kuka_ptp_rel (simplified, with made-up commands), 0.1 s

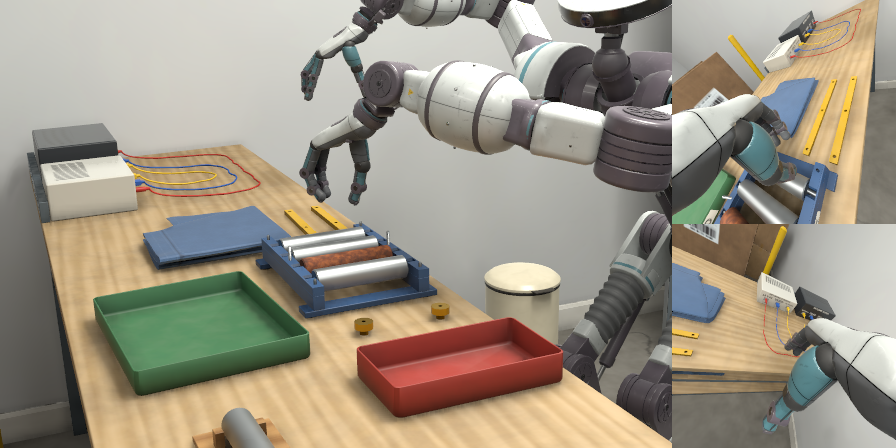R joints 98 135 -47 129 91 -69 51, 361 -651 236, 0 0 -100, 71 -70 0, 119, tips 21 -14 152, 30 130 154, 6 130 155. L joints 128 18 -81 96 84 -60 16, 714 -223 127, 1 -6 -100, -42 90 -6, 43, tips 22 -26 154, 33 -90 155, 9 -89 154. Torso joints 291. Base. Camera 1785 1115 575, -60 -75 -29, -77 63 -4

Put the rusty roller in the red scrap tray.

R: PTP_REL {A1 0.04, A2 0.04, A3 0.00, A4 -0.01, A5 0.04, A6 0.00, A7 -0.05}
L: PTP_REL {A1 -0.83, A2 0.84, A3 1.06, A4 -1.71, A5 3.74, A6 -0.49, A7 -7.24}
L: GRIP(26.3)
L: SET_thumb({thumb_x 0.0, thumb_y -1.6, thumb_z 0.0})
